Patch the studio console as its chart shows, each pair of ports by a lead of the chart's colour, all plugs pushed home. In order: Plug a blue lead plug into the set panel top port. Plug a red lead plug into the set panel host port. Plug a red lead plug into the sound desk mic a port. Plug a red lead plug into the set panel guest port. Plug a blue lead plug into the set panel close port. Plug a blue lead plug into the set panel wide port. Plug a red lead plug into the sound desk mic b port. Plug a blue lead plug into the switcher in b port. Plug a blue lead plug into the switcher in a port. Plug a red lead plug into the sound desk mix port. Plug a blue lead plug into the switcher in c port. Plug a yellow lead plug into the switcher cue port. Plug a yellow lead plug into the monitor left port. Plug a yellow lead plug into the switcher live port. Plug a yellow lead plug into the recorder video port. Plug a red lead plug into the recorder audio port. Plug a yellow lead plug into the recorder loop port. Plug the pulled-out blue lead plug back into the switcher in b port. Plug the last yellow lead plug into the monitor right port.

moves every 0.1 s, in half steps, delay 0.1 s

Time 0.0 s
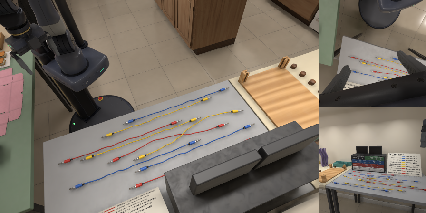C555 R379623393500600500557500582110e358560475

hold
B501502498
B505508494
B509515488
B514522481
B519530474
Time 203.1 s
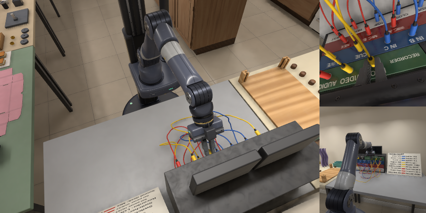C555 R531674320519583447594500535012e487611428

hold
hold
R498494505
R498476523499494498500
R498456546499484498500
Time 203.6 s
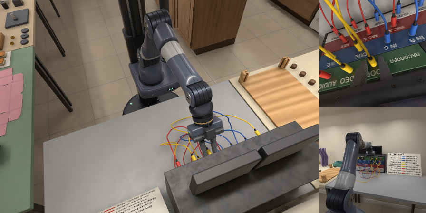C555 R531674320520582447594500535026e486610430

R499462570498474501500
R505484585500468500500
R512506590500464500500
R514524589501464502500
R514538589501464502500
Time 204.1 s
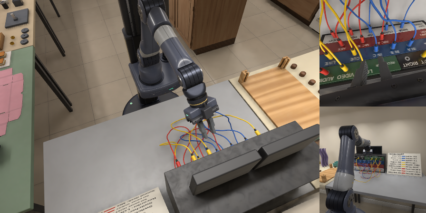C555 R532669341534582453580501560026e480601446

R515544587502464499500
R516550584502462499500
R516554580500462500500
R516558580500462500500
R516560577502462499500
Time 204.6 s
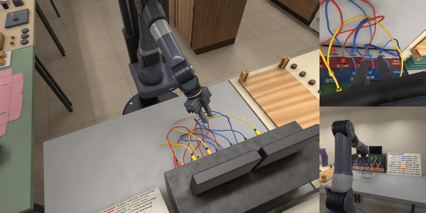C555 R537683364548582468555501584026e477599454

R516562575502462499500
R515564573500464500500
R515566571500462500500
R514566567501462502500
R510564564503462501500
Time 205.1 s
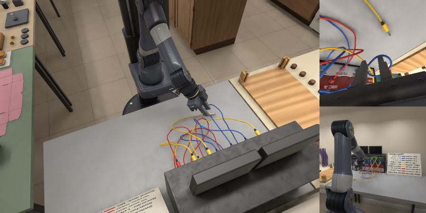C555 R541700383556581486523501597026e479600451

R508560561503464501500
R503546546503470501500
R501526520503480501500
R500512504503490501500
hold
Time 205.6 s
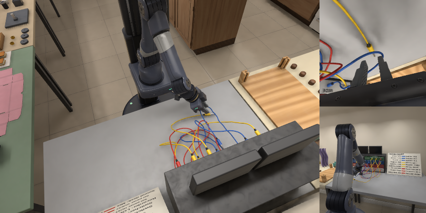C555 R543712394557582501498500600026e483602445

R498500501
hold
R498496501
R498476501
R498456501
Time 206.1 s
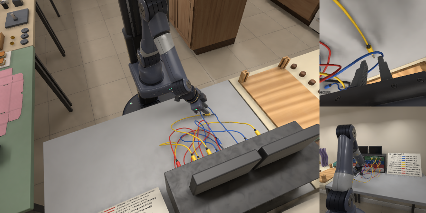C555 R543711394557582502497499600026e482602446

R498448501500504500500
R499452498500508500500
R498458496500518500500
R497466495500528500500
R495470491500534500500
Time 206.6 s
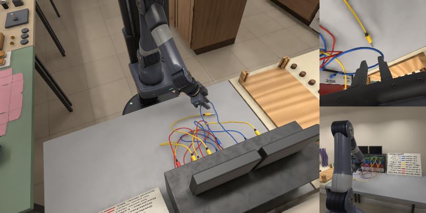C555 R543699393557582496508500600026e478598456

R495474485499536498500
R494478479499536498500
R492480475500536500500
R490484471500536500500
R492488471500536500500
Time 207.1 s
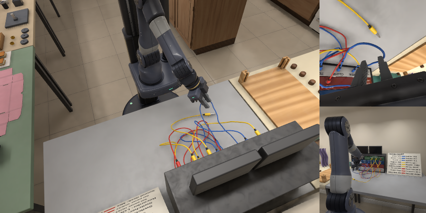C555 R541693387553582477541500591026e475597463

R492494471500536500500
R492496471500536500500
R495496471500538500500
R495498473500538500500
R496500475500538500500
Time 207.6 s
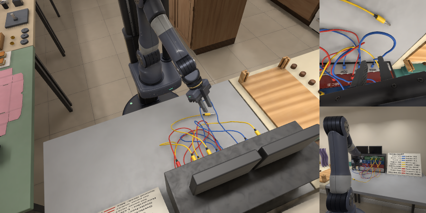C555 R540691379541582460569500572026e476597462

R498500479500536500500
R499500480500536500500
R500500482500536500500
R500500487500528500500
R499500489499518498500
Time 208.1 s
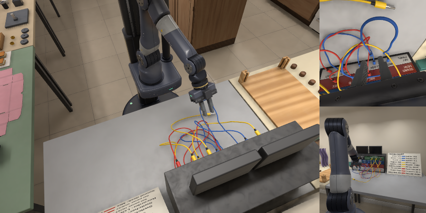C555 R540692374526582449589500546026e480598460

R499500494499510498500
hold
hold
hold
R501520488500496500490
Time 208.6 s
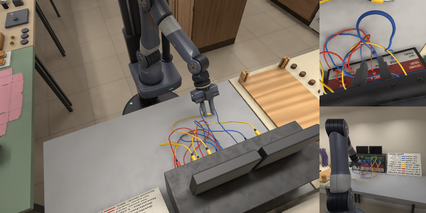C555 R540692373523582447592500540026e481598459

R505540475500492500500
R506548468500492500500
R504546469500492500500
R505544470500492500500
R507538474500494500500
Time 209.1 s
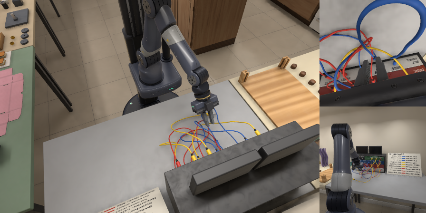C555 R542704365526582449588500547016e487602448

R505532479
R505526484500498500500
R506522486
R505520488
R503514492
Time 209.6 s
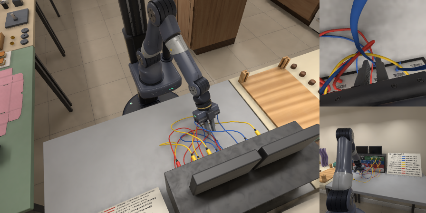C555 R544712360527582450588500548016e492606441

R502508495
hold
hold
R498498501499500498484
hold
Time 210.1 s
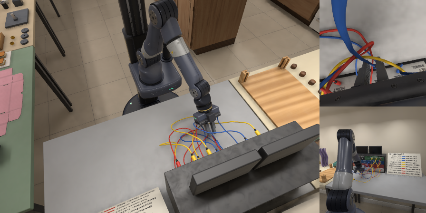C555 R544713359528582450588500548014e492606440

R498498501500500500500
hold
hold
hold
hold
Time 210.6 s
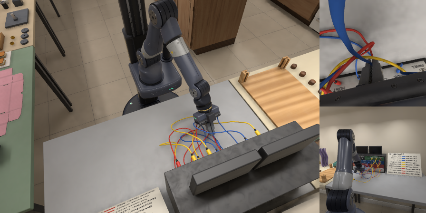C555 R544713359528582450588500548003e492606440

hold
R495488507
R490474516
R488468522
R488466522
R487462522
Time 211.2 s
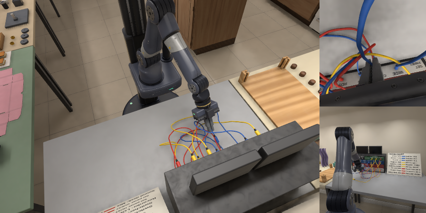C555 R542707363528582450588500548003e489603446

R485460528
R482460531
R480460535500502500500
R477466539500504500500
R474468542500504500500
